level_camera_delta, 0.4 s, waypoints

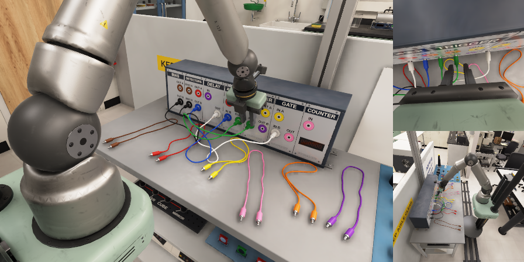R 174 380 678, 24 93 30, 78 0 -62, 24. Base. Camera 1306, 0 53 85, 100 -1 0

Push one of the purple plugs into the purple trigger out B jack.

R521490443500562501500 B500500500
